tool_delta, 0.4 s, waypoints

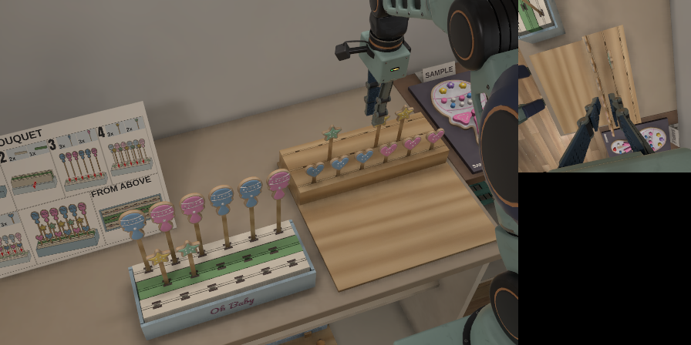R 217 874 912, 1 100 0, -32 0 95, 22. Base. Camera 1095, -3 76 65, 100 3 0

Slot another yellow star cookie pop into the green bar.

R460537518 B500500500
